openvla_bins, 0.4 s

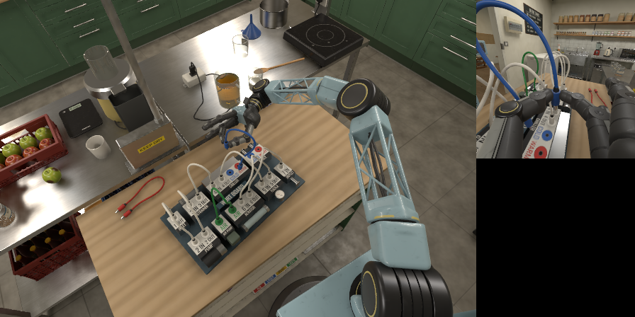R -36 -67 1096, -53 76 -39, -84 -42 34, 9, tips 0 -16 175, 30 97 176, 0 16 177, -30 95 176. Base. Camera 1087, -7 -55 -83

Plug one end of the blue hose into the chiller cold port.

121 137 125 128 128 128 0 128 128 128 128 128 128 128 128 128 128 128 128 128 128 128
